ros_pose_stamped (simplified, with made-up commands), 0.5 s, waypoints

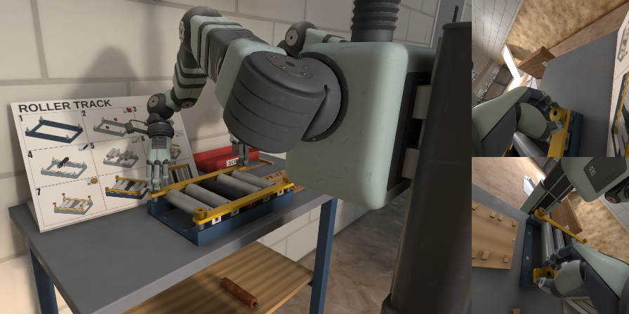R 473 -158 74, -1 0 -100, -78 62 1, 18, tips 12 24 104, 20 53 104, 5 56 105, -8 34 52. L 474 140 75, -1 0 -100, 80 -60 -1, 17, tips 13 -25 104, 22 -56 105, 6 -53 104, -8 -34 52. Base. Camera -173 524 375, 67 -68 -29, -71 -71 2
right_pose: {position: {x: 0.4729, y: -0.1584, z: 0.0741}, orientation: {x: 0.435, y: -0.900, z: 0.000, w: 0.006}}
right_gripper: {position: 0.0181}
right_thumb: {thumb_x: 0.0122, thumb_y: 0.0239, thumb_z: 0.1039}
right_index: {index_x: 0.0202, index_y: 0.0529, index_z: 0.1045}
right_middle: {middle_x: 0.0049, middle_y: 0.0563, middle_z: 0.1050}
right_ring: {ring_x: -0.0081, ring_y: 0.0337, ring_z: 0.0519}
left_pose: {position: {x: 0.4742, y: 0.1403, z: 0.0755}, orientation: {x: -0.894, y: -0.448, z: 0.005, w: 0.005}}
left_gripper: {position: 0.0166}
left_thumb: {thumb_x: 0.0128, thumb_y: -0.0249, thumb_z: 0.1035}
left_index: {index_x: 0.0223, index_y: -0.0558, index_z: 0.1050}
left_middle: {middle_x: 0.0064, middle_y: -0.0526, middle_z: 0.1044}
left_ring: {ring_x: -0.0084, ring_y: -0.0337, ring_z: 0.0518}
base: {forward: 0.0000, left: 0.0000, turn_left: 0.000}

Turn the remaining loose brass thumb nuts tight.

right_pose: {position: {x: 0.4734, y: -0.1586, z: 0.0740}, orientation: {x: 0.231, y: -0.973, z: -0.002, w: 0.005}}
right_gripper: {position: 0.0032}
right_thumb: {thumb_x: 0.0143, thumb_y: 0.0391, thumb_z: 0.0988}
right_index: {index_x: 0.0185, index_y: 0.0472, index_z: 0.1026}
right_middle: {middle_x: 0.0046, middle_y: 0.0473, middle_z: 0.1010}
right_ring: {ring_x: -0.0080, ring_y: 0.0337, ring_z: 0.0481}
left_pose: {position: {x: 0.4755, y: 0.1414, z: 0.0760}, orientation: {x: -0.916, y: -0.400, z: 0.003, w: 0.004}}
left_gripper: {position: 0.0025}
left_thumb: {thumb_x: 0.0149, thumb_y: -0.0406, thumb_z: 0.0987}
left_index: {index_x: 0.0183, index_y: -0.0460, index_z: 0.1021}
left_middle: {middle_x: 0.0044, middle_y: -0.0454, middle_z: 0.1015}
left_ring: {ring_x: -0.0083, ring_y: -0.0346, ring_z: 0.0485}
base: {forward: 0.0000, left: 0.0001, turn_left: 0.000}
